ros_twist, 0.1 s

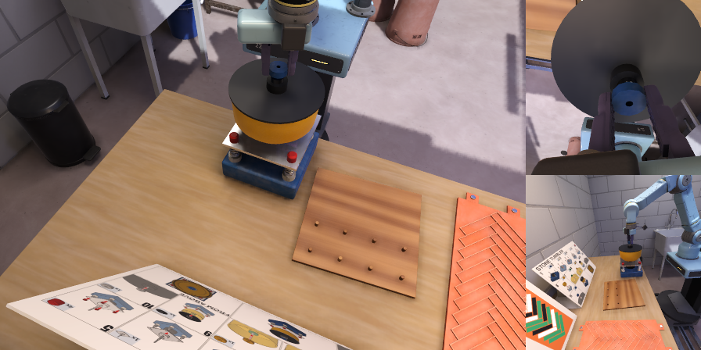R 564 147 251, 0 0 -100, 39 -92 0, 29. Base. Camera 1016 275 605, -55 -19 -82, -37 93 3

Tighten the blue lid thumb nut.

twist: {linear: {x: 0.030, y: 0.001, z: 0.000}, angular: {x: 0.01, y: 0.00, z: -2.05}}
gripper: {position: 0.000}
cmd_vel: {linear: {x: 0.000, y: 0.000}, angular: {z: 0.00}}
